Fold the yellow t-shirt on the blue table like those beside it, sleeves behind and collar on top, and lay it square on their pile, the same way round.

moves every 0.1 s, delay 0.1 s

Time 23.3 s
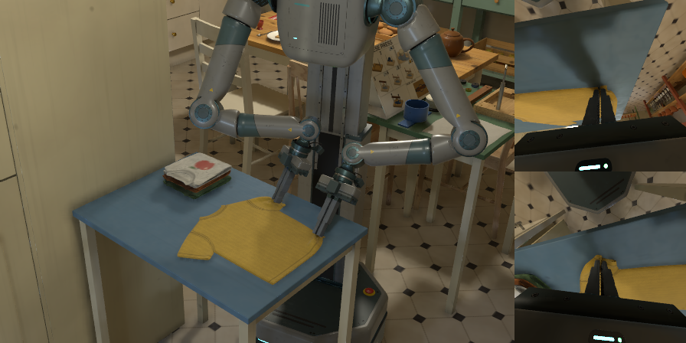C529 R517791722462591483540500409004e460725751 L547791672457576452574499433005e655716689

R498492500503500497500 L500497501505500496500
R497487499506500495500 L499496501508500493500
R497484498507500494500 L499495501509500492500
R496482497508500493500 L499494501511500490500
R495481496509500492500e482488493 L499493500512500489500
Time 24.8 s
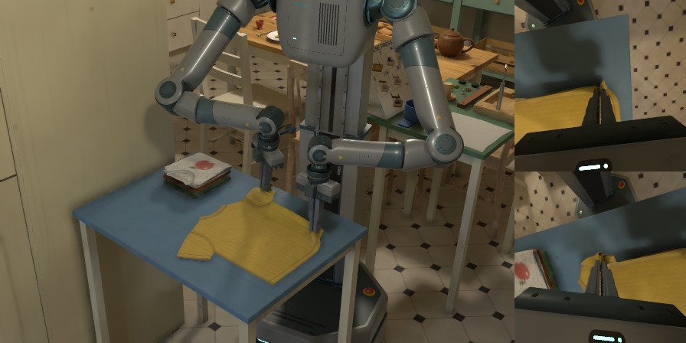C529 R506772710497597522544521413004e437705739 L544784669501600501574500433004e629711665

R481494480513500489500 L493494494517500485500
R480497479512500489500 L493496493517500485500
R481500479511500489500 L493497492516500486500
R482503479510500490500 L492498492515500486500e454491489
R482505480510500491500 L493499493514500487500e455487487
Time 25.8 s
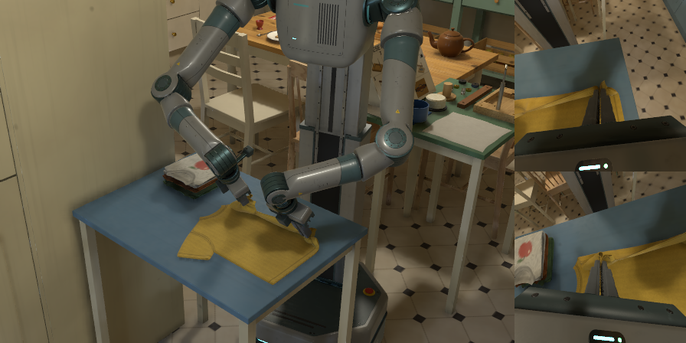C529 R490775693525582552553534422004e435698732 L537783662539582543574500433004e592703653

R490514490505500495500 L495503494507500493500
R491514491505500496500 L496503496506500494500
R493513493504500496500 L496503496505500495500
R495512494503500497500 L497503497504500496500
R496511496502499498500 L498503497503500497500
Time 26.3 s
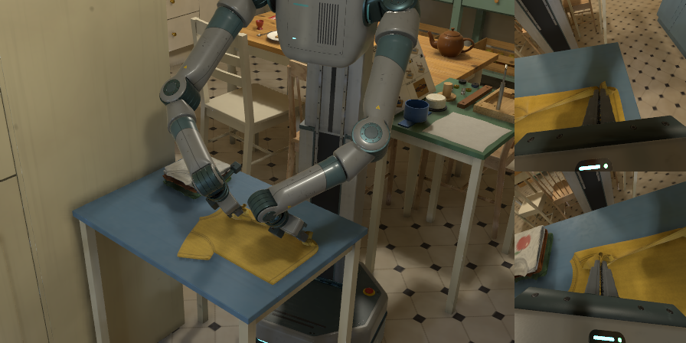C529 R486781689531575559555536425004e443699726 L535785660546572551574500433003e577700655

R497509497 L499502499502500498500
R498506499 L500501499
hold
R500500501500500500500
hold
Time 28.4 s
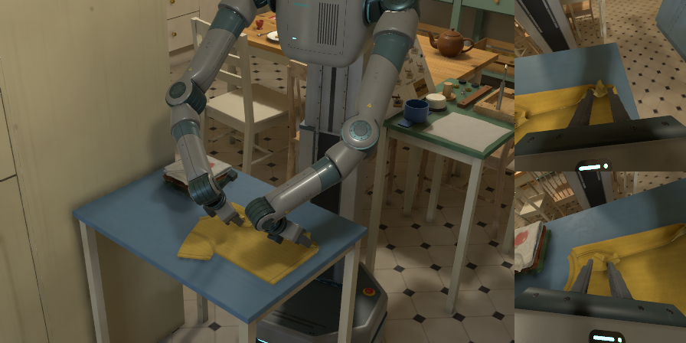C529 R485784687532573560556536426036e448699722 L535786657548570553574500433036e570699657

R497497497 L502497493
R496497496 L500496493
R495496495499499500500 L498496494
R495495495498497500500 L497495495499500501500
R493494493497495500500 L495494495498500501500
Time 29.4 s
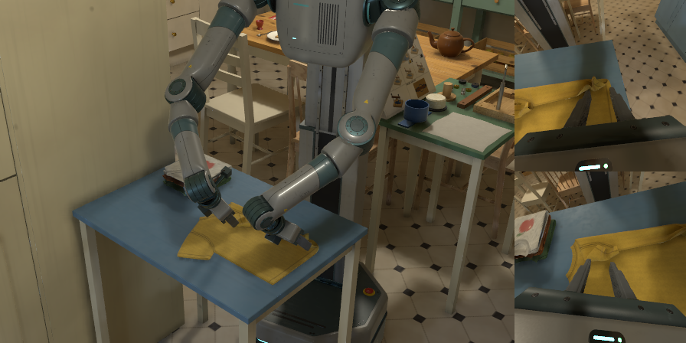C529 R479781680528576558563531429045e447695719 L532782650546572551574500433045e566695656

R483483482492489498500 L487482485497500503500
R482481481491489498500 L485480484496500503500
R482479480491488498500 L485477483496500503500
R481477479491488498500e491480490 L484475482496500504500
R481475478491488498500e491478490 L483473481496500504500
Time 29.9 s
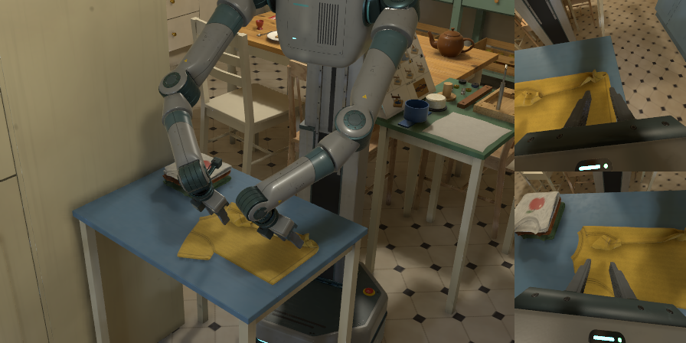C529 R472774673521583552575520437045e443690717 L526775643543577547574499433045e564690653

R480474478491488498500 L483472481496500504500
R481473479491488497500 L482471481496500504500
R481473479491488498500 L483470482496500503500
R482472480491488498500 L483470483496500503500
R483472481492489498500 L484470484496501503500
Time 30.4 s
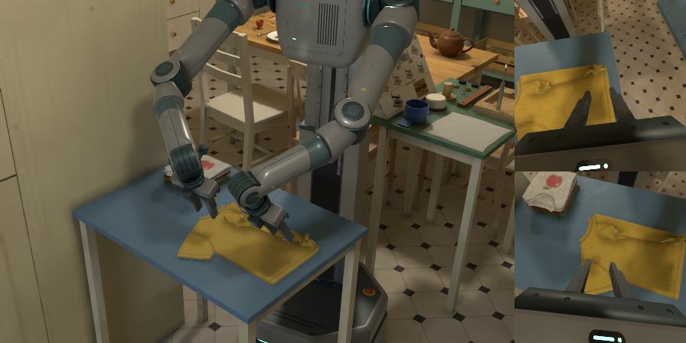C529 R463763663516588544586510450045e438681715 L518764634539582543574500433045e561683649

R484473482493490498500 L486471485496501503500
R486475484493491498500 L487473486497500503500e486477496
R488477485494492499500 L489475487497500502500
R489479488495493499500 L490477489498500502500
R491482490496494499500 L492481491498500502500
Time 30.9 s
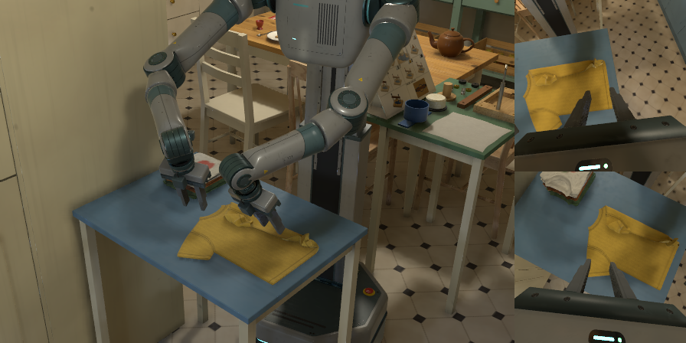C529 R456753655512593536593502463045e434674714 L511752627535585538574500433045e557674646

R492485492496495499500 L494484493
L497490497499500501500
hold
R500498500
hold
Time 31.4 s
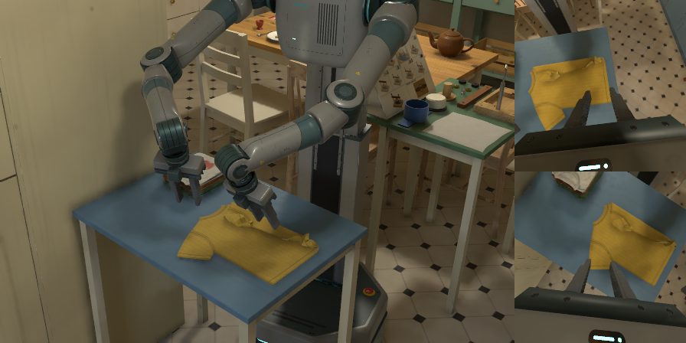C529 R453748651511594532595500469045e432670713 L508747624534587537574500433045e555670646

hold
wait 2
L502498502
L503498503
hold
hold
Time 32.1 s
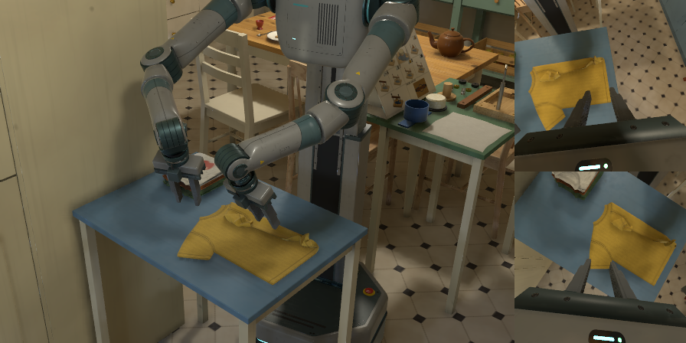C529 R453747651511594532595500469045e432670713 L508746624534587537574500433045e555670646

hold
hold
R506500507500498500500 L504500507499500501500
R510501513499495500497 L506501512499501501497
R515502520498492500500 L510503518498502502500e525509491
R519503524497491499497e489505513 L511503523498503503500e528506489
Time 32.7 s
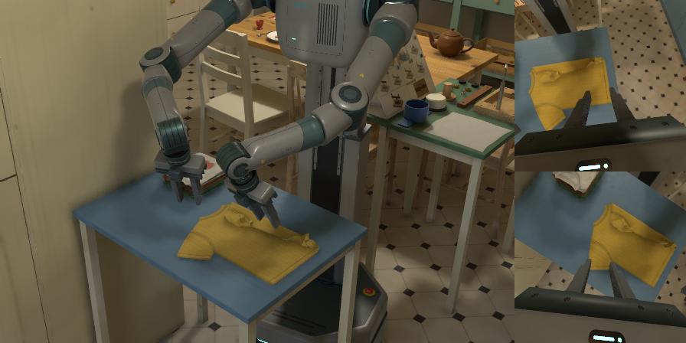C529 R454748653510594532596500471042e431671714 L509747625533587536574499433045e559672644

R521505528497489499500 L513505526498503503497e532503489
R524506530497488499497 L513506529498504504494e531502489
R525507533497486499500 L515508532497504504500e530505491
R527508534497484498496 L516509533497505504496
R528510536496483498500 L516510535497505505500
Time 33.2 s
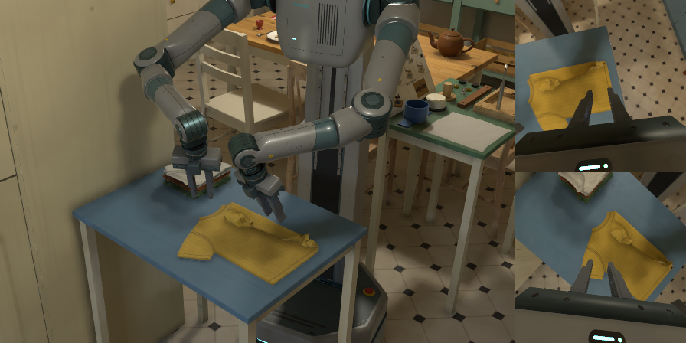C529 R463750664506596529599498487036e425674722 L513749636531590530570499429036e574674639

R529511537496481498496 L516511535496505505496
R528512537495480499500 L516513535496506505500
R529513536495479498496 L515514534496506505496
R528514535495479498500 L515516533496507506500
R527516534495479498496 L514516532495507506495
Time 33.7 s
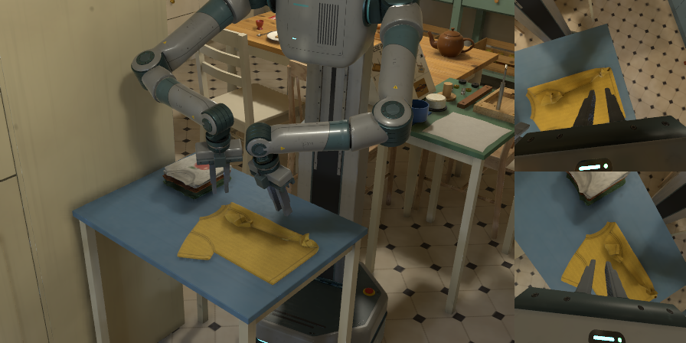C529 R475755679500597523599497516024e422679730 L520755650527594521564499423024e586680638

R525517531495478499500 L513517531495507506500
R524518529494478498495 L512518528495507506496
R522519526494478498500 L511519525495507506500e514511505
R519519524494478498496 L509520522495507506496
R517520521495478499500 L508520520495506506500
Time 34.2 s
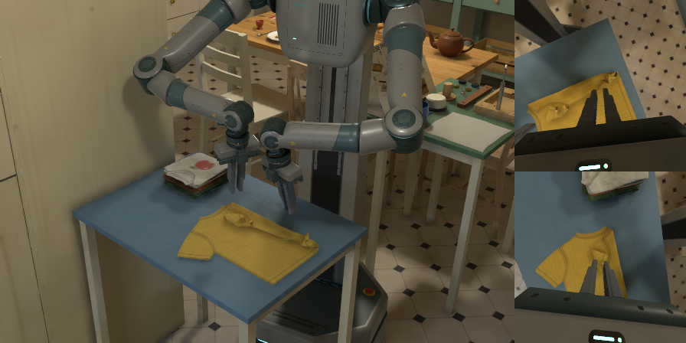C529 R485763692496599513588497547015e422685735 L525763662520597511555498417015e595686640

R515520518495478499500 L507520518495506506500
R514520515495479499500e501506505 L506520515495506505500
R511520512495480499497e500505505 L505520512495506505497
R509519510495482498500e500504505 L504520509496506505500
R507519508495483498500 L503519507496506505500
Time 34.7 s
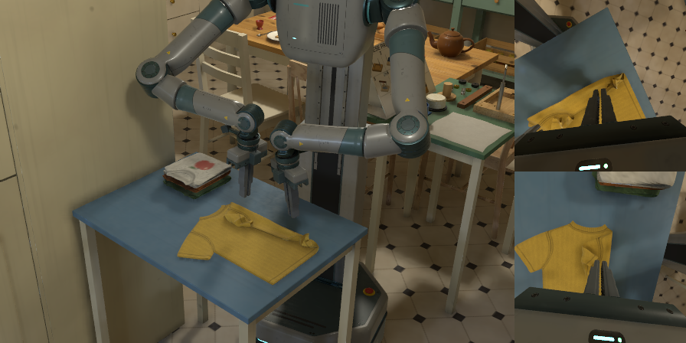C529 R492772699495600504569501573006e423689738 L528772669512599502547496412006e600691643

R505517506496484499500 L502517505496505504500
R505516504496485499500 L501516504496505504500
R504514503496487499500 L501514503497504504500
R503512502497489499500 L500512502497504504500
R501510501497491499500 L500510501
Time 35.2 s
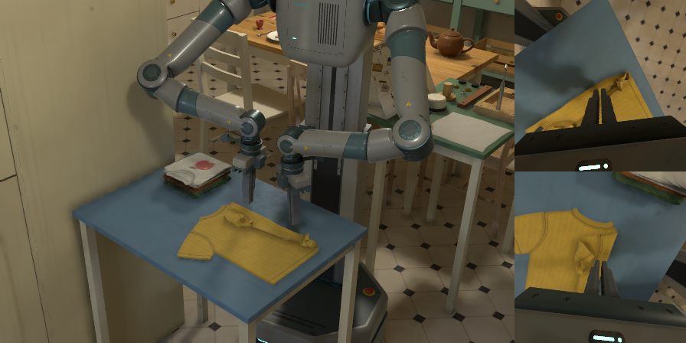C529 R494780701496600497550505587006e423691740 L529780671506600496541494409006e603695646

R501508500498493500500 L500509501498502502500
R500505500498495500500
L500502501499501501500
R501500501
R501500501500500500500
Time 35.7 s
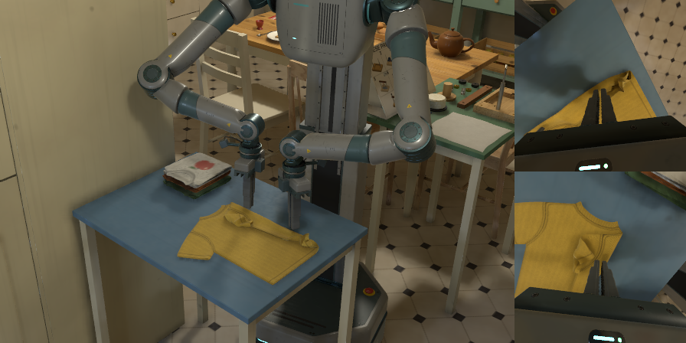C529 R494783701497600493541507591006e423692741 L529783671503600493538493408006e604696647

hold
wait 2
L500499500
L499500499
hold
hold
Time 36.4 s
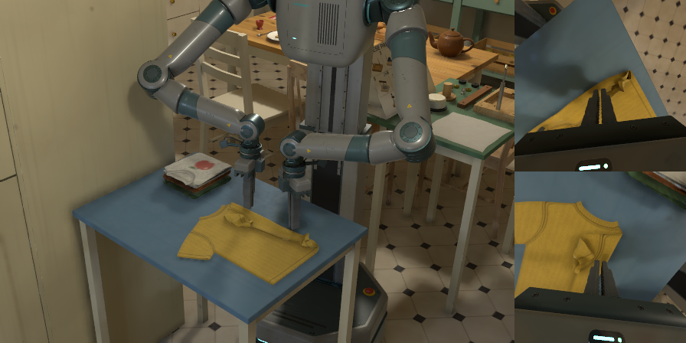C529 R494783701497600493541507591006e423692741 L529783671503600493538493408006e604696647

hold
hold
R500502501 L501502501
R500505501 L501505501
R501510501 L501510501
R501513501 L500513500
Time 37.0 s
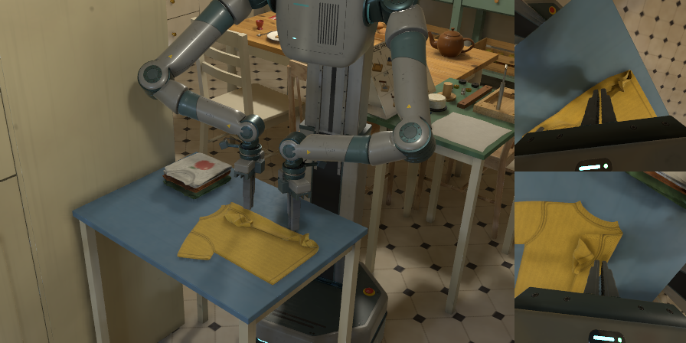C529 R494785701497600494541507591006e423692741 L529784671503600493538493408006e604697647

R501515501 L500515501
R500515501 L500515501
R501513501 L501513501
R500510500500500500505 L501510500500500500504
R500506499 L501506498
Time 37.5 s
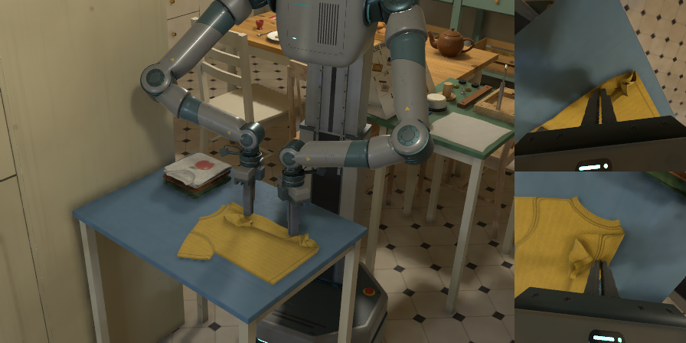C529 R494791701497600494541507591009e425695742 L528791671503600493538493408006e604699649

R498502497500500500509 L502502497500500500514e499497497
R498501495 L503500495
R497501494500500500512 L504500494499500500511
R497500493 L504500493
R496501493500500500513 L504500493500500500513
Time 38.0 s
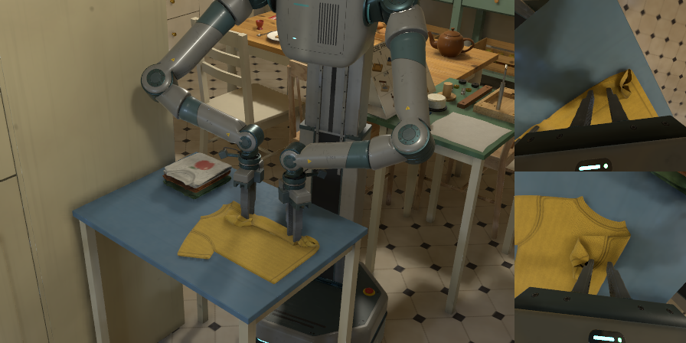C529 R494792699498600494541506591032e425695741 L529792669503600493538493408031e604699649

R496500492 L505500492
R496501491500500500514 L505500491501500500514
R495501490500500500500 L505500490
R496501491 L505500491501500500500
R496501494500500500500 L504500493
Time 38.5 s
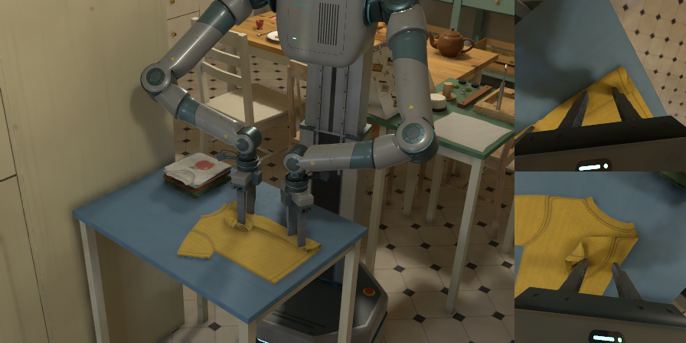C529 R492791696498600495541505591059e425694740 L531791666502600494538494408058e606697648

R498501497
hold
hold
hold
R498501499500504500510 L502500499500498500510
R496501498500507500519 L503500498500496501517
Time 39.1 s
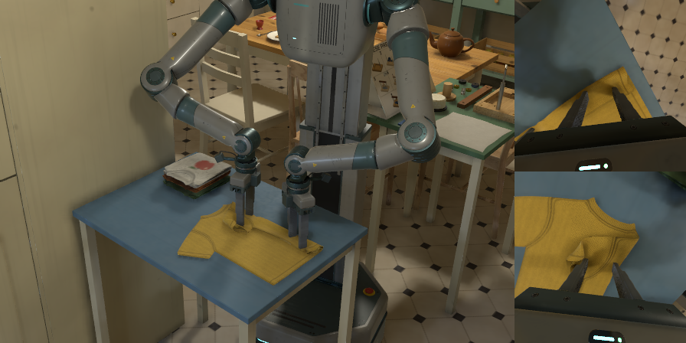C529 R491791694499600496541505591059e425693739 L531791664502600495538495408058e607696647

R494501497501510500500 L504501498501495501500
R493501498501511500512 L504501497500495501509
R492501496500511500500e498499502 L505500496500495500500
R491501496500511500512 L506500496500495500509
R491501495500509500500 L506500495
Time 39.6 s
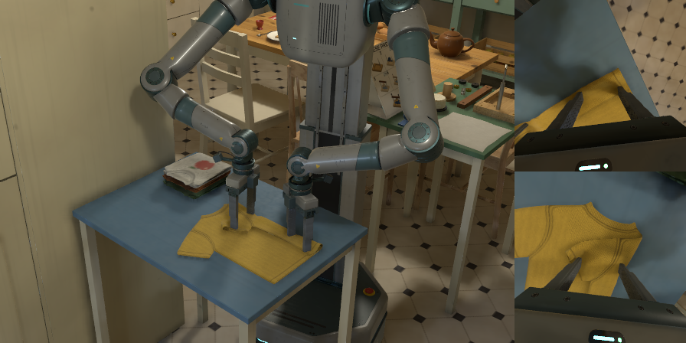C529 R489792693499600498552503585090e425693740 L532791663501600496544496410084e610696647

R492501495500506500511 L505501496500497500509
R493501495 L504500495
R494501494499502500509 L504500496500499500507
R495500495 L504500495
R496501496499500501504 L503500496500500500503
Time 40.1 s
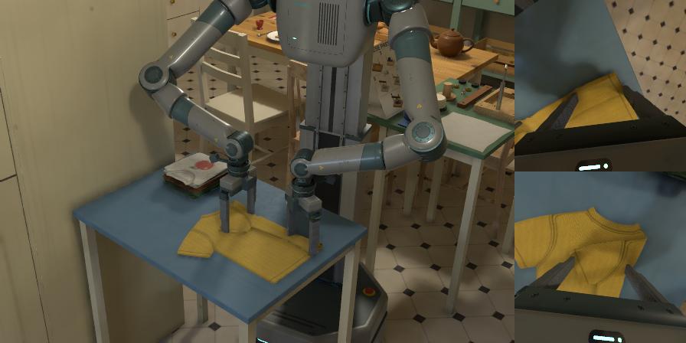C529 R486792691499600498559502581122e424693740 L534791660501600497547497412110e612696647

R497501497499500501500
L501500499500500500497
hold
hold
hold
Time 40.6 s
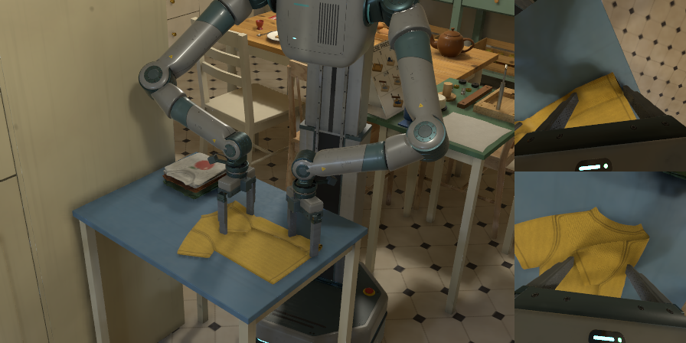C529 R485792689500600498559502580126e424692740 L535791659501600498547498412110e613695647

hold
R499497501 L501496501
R499493501499500501495 L501492501499501499497
R499490500499499501500 L500490500499503499496
R499489500500498500492 L499490500500505500496
R499489499500498500500 L499489499500507500500
R498488498500497500494 L499488498500509500492
